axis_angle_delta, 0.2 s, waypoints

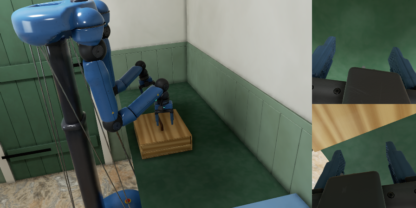R 377 -57 219, 1 1 -100, 99 -11 1, 70. L 339 445 185, 21 2 -98, -97 -8 -21, 90. Base. Camera 231 -1323 955, 7 90 -44, 99 -12 -8

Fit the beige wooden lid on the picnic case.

right position: 0.2 -3.6 0.1; rotation: 0.00 0.00 -1.00 5.5
left position: 0.0 0.0 0.0
base: 0.0 0.0 0.0
